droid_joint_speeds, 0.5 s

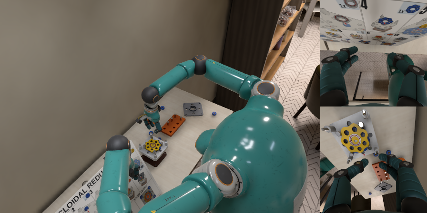R joints 98 33 -75 94 88 -92 97, 442 -10 149, 4 -9 -99, 96 -26 7, 23, tips 0 -21 146, 12 20 147, -12 20 146. L joints 130 102 -115 134 -74 79 -40, 313 322 218, -1 0 -100, 0 -100 0, 73, tips 0 46 146, 12 -44 147, -12 -45 147. Torso joints 473. Base. Camera -83 642 1082, 43 -59 -69, -82 -58 -2

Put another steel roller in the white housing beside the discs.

[-0.05, 0.30, -0.02, 0.27, -0.06, 0.15, -1.38, 0.82, 0.000, 0.000, 0.000, 0.000, 0.000, 0.000, 0.000, 0.000, 0.000, 0.01, 0.00, 0.00, 0.00, 0.00, 0.01, 0.00, 0.42, 0.000, 0.000, 0.000, 0.000, 0.000, 0.000, 0.000, 0.000, 0.000, -0.001, 0.000, 0.000, 0.000]
